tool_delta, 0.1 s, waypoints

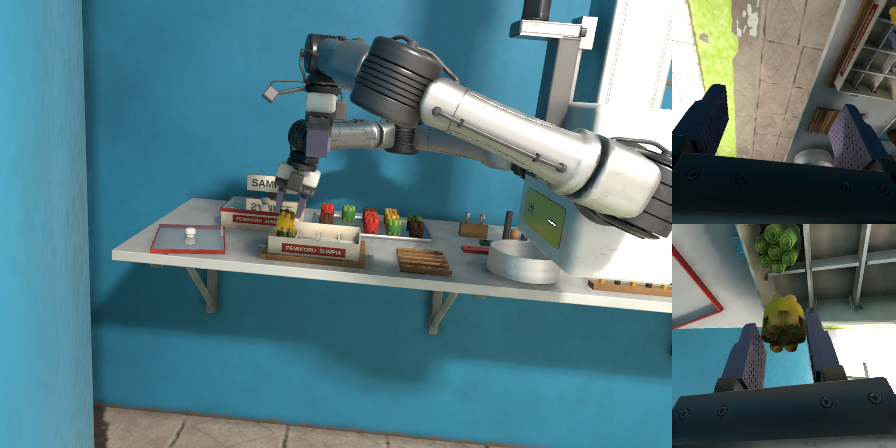R -87 290 1261, -21 98 1, 98 21 -6, 38. L -24 120 1070, 0 100 0, 4 0 100, 94. Base. Camera 407, 2 24 97, 100 -8 0

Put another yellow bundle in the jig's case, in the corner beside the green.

R500504522500500500498 B500500500
